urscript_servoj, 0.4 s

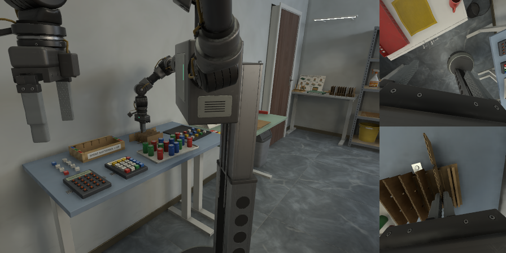R joints 82 85 -121 97 -52 -5 -119, 304 -615 49, 0 0 -100, 63 -78 0, 6. L joints -16 133 17 111 -69 36 131, 415 480 434, 0 0 -100, 0 -100 0, 110. Torso joints 870. Base. Camera 258 890 545, -17 -94 -30, -98 18 1
servoj([1.4251, 1.4908, -2.1042, 1.6958, -0.8990, -0.0922, -2.0713]) # right
rq_move(241) # right
servoj([-0.2809, 2.3215, 0.3027, 1.9321, -1.2108, 0.6356, 2.2777]) # left
rq_move(0) # left
set_torso([0.870])
set_base([0.000, 0.000, 0.0000])

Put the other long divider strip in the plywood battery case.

servoj([1.4501, 1.5121, -2.0825, 1.7175, -0.9461, -0.0962, -2.0709]) # right
rq_move(248) # right
servoj([-0.2797, 2.3206, 0.3020, 1.9328, -1.2112, 0.6352, 2.2773]) # left
set_base([0.000, 0.000, 0.0005])
